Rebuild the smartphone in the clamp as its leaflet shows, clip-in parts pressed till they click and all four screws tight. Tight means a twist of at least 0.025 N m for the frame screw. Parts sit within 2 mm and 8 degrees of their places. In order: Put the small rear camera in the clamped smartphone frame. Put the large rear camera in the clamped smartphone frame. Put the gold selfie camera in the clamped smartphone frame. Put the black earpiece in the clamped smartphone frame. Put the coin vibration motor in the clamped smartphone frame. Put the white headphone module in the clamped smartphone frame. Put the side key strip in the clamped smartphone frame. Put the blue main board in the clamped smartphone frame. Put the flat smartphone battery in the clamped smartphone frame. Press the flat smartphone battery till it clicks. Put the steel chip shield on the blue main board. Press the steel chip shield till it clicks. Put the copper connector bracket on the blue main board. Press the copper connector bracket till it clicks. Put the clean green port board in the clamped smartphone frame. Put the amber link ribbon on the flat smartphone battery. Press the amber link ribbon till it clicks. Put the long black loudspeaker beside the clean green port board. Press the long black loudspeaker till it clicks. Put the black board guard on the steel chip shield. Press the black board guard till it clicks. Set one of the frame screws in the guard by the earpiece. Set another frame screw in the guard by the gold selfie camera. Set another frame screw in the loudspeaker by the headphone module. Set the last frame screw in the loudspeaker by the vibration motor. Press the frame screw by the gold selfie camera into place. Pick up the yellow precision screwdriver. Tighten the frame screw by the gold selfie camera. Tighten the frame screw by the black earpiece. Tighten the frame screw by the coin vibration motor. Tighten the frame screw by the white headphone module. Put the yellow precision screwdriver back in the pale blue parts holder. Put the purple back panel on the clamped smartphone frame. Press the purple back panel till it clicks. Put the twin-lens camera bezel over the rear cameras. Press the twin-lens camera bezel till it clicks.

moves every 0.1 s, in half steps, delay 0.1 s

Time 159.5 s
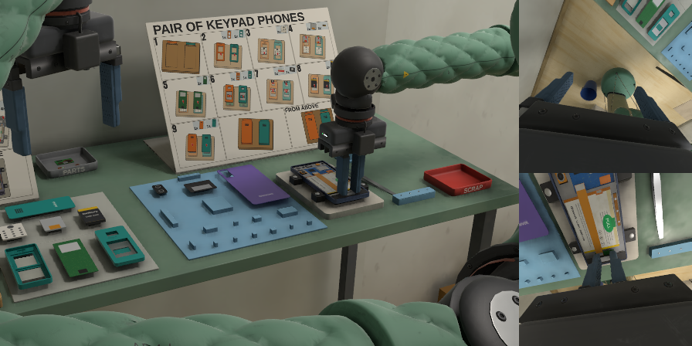C524 R543646553501600500589499545000e654593611 L448580446500600500564500577110e434575331

hold
R502498499
R502504499
R502512499
R502514499
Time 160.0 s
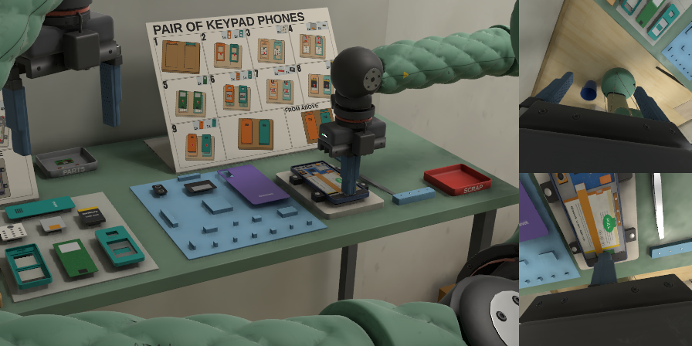C524 R543646553501600500589500545000e654593611 L449580446500600500564500577110e434575331

R502516499
R502516499
hold
hold
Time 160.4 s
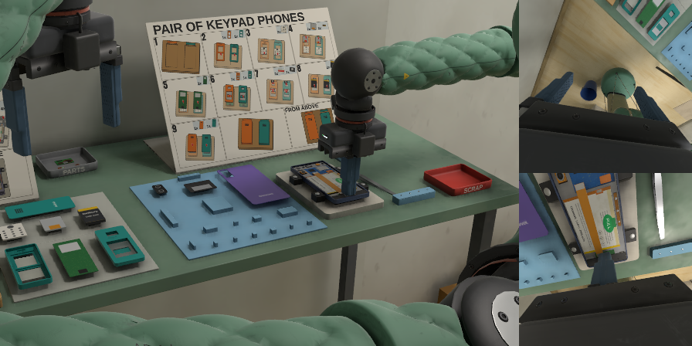C524 R543646553500600500589500545000e654594611 L448580446500600500564500577110e434575331

hold
R502506499
R500492500500500500540
R481474502500500500540
R459458505500500500540
R431464511500500500540e428478506
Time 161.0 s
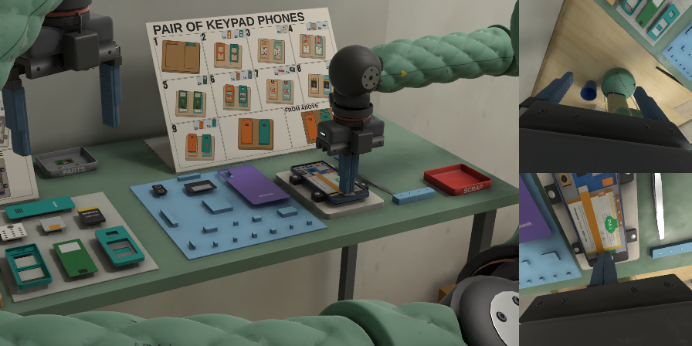C524 R538642554501600500589499545032e649592611 L448580446500600500564500577110e434575331

R410478514501500502528e409476503
R397490515
R398496517
R399498519500500500500
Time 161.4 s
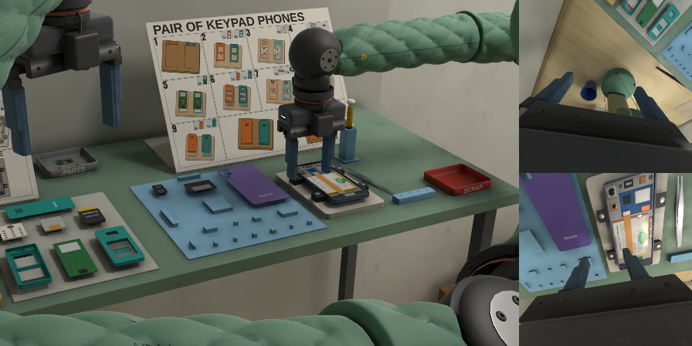C524 R516639558501600500589500545060e630588612 L448580446500600500564500577110e434575331

R399498519e403496493
R398498517e403494489
R398498517e404498486
R400504516e405506483
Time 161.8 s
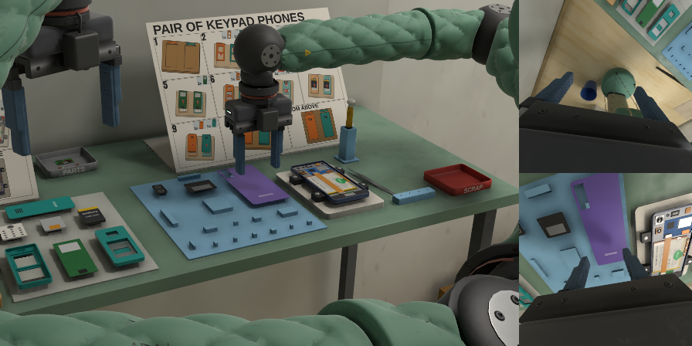C524 R493639562501600499589499545060e610586610 L448580446500600500564500577110e434575331

R407510518e413508482
R428518515
R452524511
R476526506
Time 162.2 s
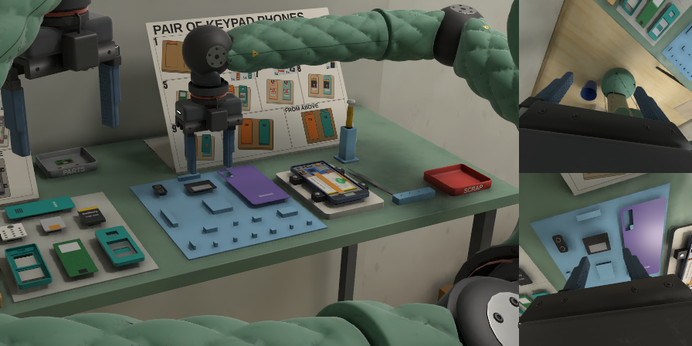C524 R477643565501600499589499545060e596588607 L448580446500600500564500577110e434575331

R495522502
R503516501
R503508501
R502502499
